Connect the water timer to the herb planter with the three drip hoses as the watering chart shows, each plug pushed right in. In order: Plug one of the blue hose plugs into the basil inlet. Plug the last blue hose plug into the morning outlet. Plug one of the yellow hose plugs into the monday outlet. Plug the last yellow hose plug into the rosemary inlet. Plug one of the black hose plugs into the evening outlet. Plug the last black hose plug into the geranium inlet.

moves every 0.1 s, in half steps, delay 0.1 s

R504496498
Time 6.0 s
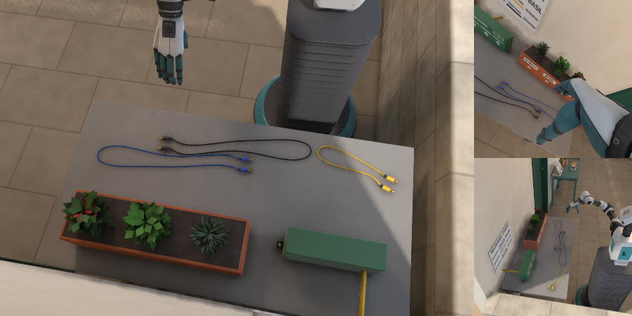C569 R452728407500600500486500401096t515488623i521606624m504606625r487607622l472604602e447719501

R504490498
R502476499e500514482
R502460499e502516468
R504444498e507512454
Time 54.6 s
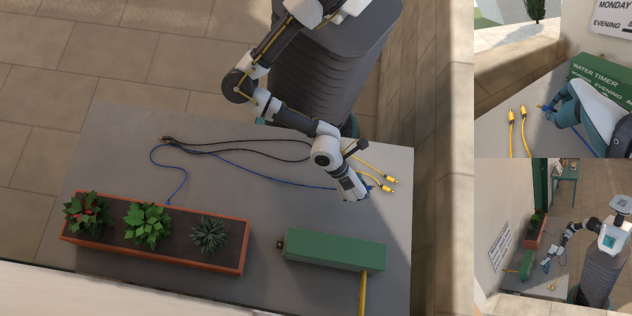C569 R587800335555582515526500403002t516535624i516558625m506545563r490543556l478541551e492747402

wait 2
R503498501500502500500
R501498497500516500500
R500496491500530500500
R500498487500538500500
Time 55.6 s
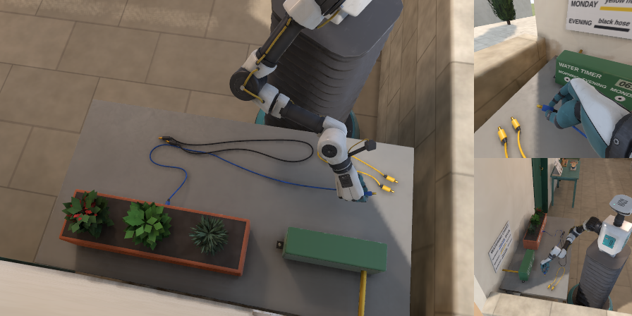C569 R587800331557582498495500400002t516535624i516557625m506545563r490543556l478541551e500758410

R501506484501540502500
R503506483499540503500
R503506483499540503500
R503506483500540500500
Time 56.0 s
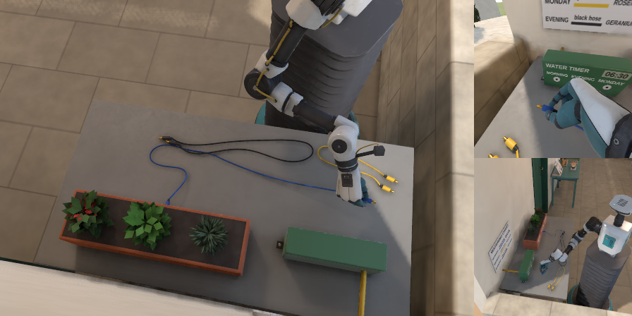C569 R586802326554583482468501405001t516535624i516557625m506545563r490543556l478541551e512767416

R503506483500540500500
R500508482501540502500
R503508483501540502500
R503508483500540500500
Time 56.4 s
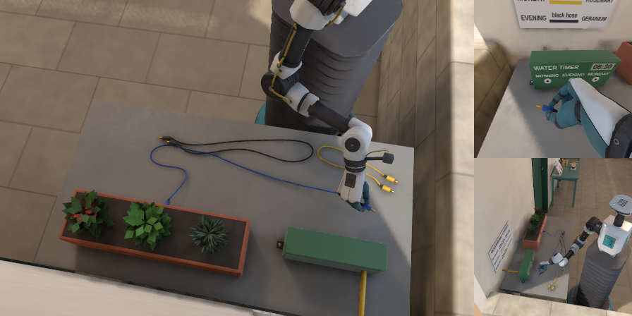C569 R586804322547583469443501418001t516535624i516557625m506545563r490543556l478541551e525772419

R503506483500540500500
R500506482499540503500
R503506483501540502500
R503506483501540502500t500510496i502490496
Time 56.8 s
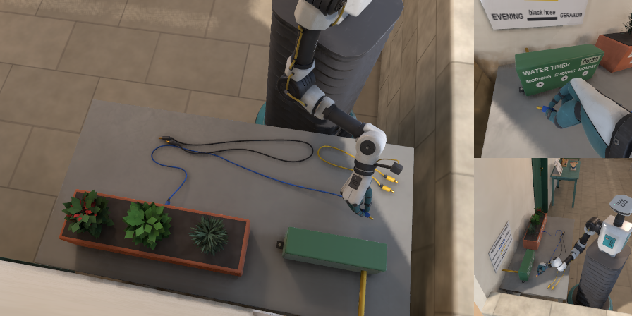C569 R586806318536583457423500436000t517541622i517552623m507545562r490543556l478541551e538775417

R502506481500540500500
R502506481500540500500t498497503i499503503m500498512r500497511l501498508
R502506481501540502500t499498503
R502504481501540502500t499500502i499500502r500498508
